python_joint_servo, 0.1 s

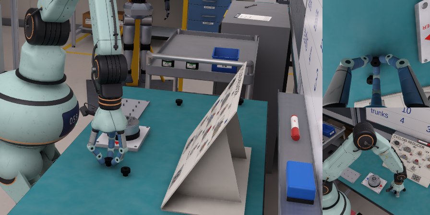R joints 47 33 112 12 30 -95, 286 -342 21, 0 0 -100, 80 60 0, 19, tips 0 -19 146, 14 8 146, -15 10 146. Torso joints 262. Base. Camera 662 -1606 656, -17 92 -34, 98 20 5
arm.servo_j([0.827, 0.571, 1.956, 0.215, 0.525, -1.656])
arm.gripper.move(0.019)
arm.move_thumb(0.000, -0.019, 0.146)
arm.move_index(0.014, 0.008, 0.146)
arm.move_middle(-0.015, 0.010, 0.146)
torso.move(0.262)
base.move(0.000, 0.000, 0.000)

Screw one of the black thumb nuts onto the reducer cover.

arm.servo_j([0.827, 0.557, 1.963, 0.213, 0.531, -1.654])
arm.gripper.move(0.004)
arm.move_thumb(0.000, -0.006, 0.140)
arm.move_index(-0.002, -0.001, 0.137)
arm.move_middle(0.001, -0.001, 0.136)
